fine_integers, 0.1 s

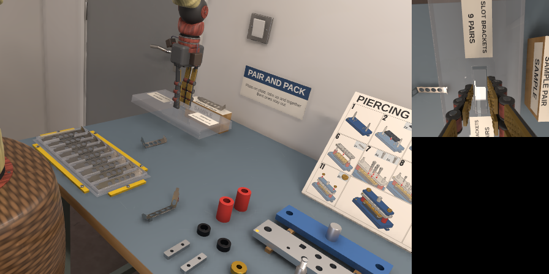R 685 142 107, 0 -1 -100, 100 1 0, 24. Base. Camera -69 -593 485, 70 57 -42, 68 -72 16
68502,14220,10672,22050,22300,-43,2377,0,0,0

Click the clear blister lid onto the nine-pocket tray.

63631,13936,11407,22063,22314,-77,2203,6,6,0
